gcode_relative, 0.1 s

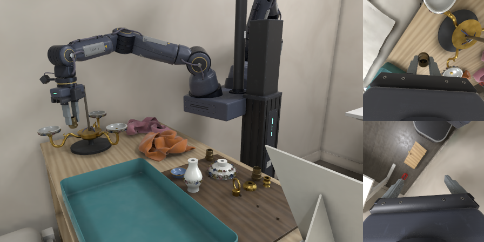R 43 -439 346, 0 0 -100, 87 50 0, 110. L 159 760 171, -1 0 -100, 42 -91 0, 27. Base. Camera -748 1102 430, 68 -67 -29, -70 -71 -2

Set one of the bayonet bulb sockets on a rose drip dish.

T1 G91 G1 X0.1 Y-0.3 Z-0.1
T2 G91 G1 X19.1 Y6.2 Z-0.6 A-0.1 B-0.2 C4.2 S0.4
